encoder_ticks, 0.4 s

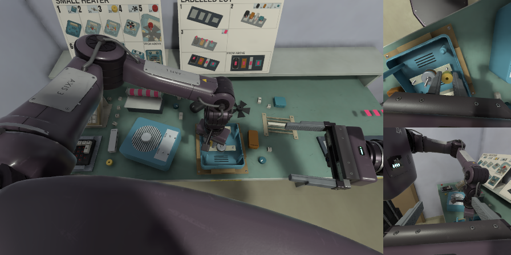R joints -44 68 43 132 -54 54 -139, 310 -168 362, -4 98 -21, 100 5 5, 110. L joints 82 13 -108 92 -71 -8 155, 416 12 82, 0 1 -100, 22 97 1, 23. Torso joints 809. Base. Camera 120 14 703, 49 12 -86, 24 -97 0
1544,2821,2537,3546,1436,2663,467,110,2983,2200,821,3093,1243,1953,3815,23,809,0,0,2048

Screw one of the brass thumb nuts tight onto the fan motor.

1544,2821,2537,3546,1436,2663,467,110,2965,2201,812,3081,1262,1940,3802,16,809,0,0,2048
